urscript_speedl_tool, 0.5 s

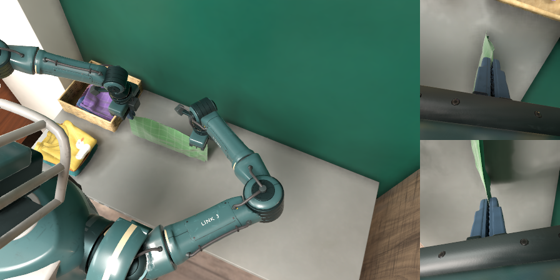R 24 981 529, 3 100 7, 37 -8 93, 2. L -220 981 630, 4 100 8, 38 -9 92, 2. Base. Camera 1911, 4 88 48, 100 -5 0

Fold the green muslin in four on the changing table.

speedl(in_tool([0.021, 0.112, -0.018, -0.27, -0.01, 0.00]), a=5) # right
rq_move(255) # right
speedl(in_tool([0.022, 0.111, -0.018, -0.27, 0.00, 0.00]), a=5) # left
rq_move(255) # left
set_base([0.000, 0.000, 0.000])
